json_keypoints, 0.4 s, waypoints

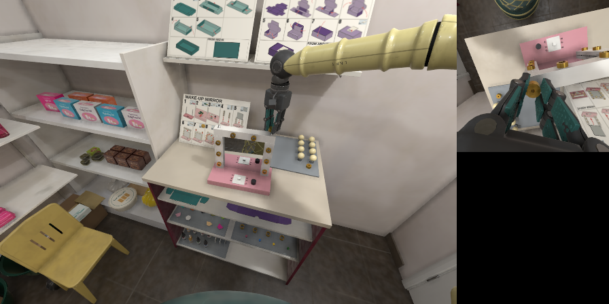R 771 -141 304, 0 0 -100, 66 75 0, 22. Base. Camera 135 4 677, 78 4 -63, 5 -100 0
{"arm": {"points": [770.4, -140.8, 423.6, 757.2, -156.9, 303.6, 784.8, -125.2, 303.6]}, "base": [0.0, 0.0, 0.000]}

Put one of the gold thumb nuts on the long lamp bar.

{"arm": {"points": [771.7, -140.7, 409.5, 760.4, -154.6, 289.4, 784.1, -127.1, 289.5]}}
